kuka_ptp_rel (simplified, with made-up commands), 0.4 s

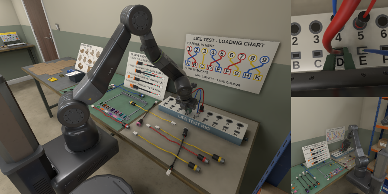R joints 26 50 83 28 25 -50, 592 -277 64, 47 0 -89, 0 -100 0, 16. Torso joints 466. Base. Camera -145 -575 605, 65 56 -51, 64 -76 -2

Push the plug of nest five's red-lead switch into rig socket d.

PTP_REL {A1 -0.08, A2 -0.58, A3 0.29, A4 -0.84, A5 0.17, A6 0.72}
GRIP(26.9)
